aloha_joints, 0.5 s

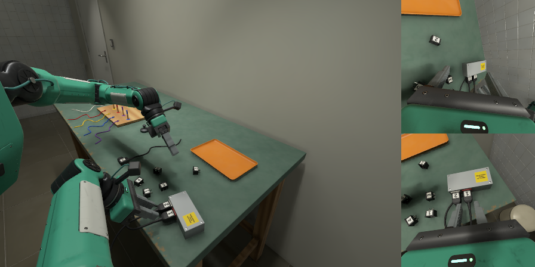R joints 80 8 -106 123 -149 85 98, 436 100 71, 59 26 -76, 41 -91 0, 28. L joints 12 70 -16 132 74 -57 60, 489 279 143, 47 -49 -73, 11 -79 60, 86. Torso joints 663. Camera 540 -264 510, 6 88 -48, 100 -6 2
[0.203, 1.226, -0.283, 2.302, 1.287, -0.997, 1.055, 0.78, 1.392, 0.145, -1.857, 2.144, -2.598, 1.487, 1.718, 0.26, 0.663]

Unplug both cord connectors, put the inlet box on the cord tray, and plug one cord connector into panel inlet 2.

[0.444, 1.057, -0.504, 2.264, 1.190, -1.221, 0.779, 0.78, 1.392, 0.145, -1.857, 2.144, -2.598, 1.487, 1.718, 0.26, 0.663]
